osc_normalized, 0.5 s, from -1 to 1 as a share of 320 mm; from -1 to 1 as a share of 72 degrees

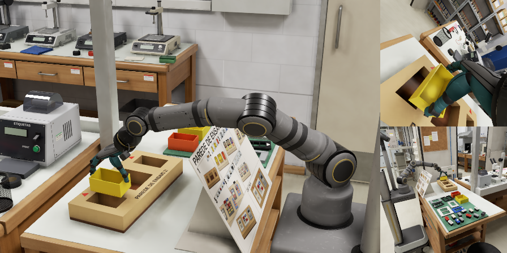R 655 106 119, 2 -8 -100, 100 -7 2, 81, tips 12 -16 100, 19 93 102, 4 93 103. Base. Camera 20 1239 793, 30 -88 -38, -95 -32 0

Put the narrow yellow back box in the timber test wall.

[0.004, 0.037, -0.021, 0.000, -0.002, -0.002, -1.00, 0.003, 0.000, 0.003, 0.000, 0.000, 0.000, 0.000, 0.000, 0.000, 0.000, 0.000, 0.000]
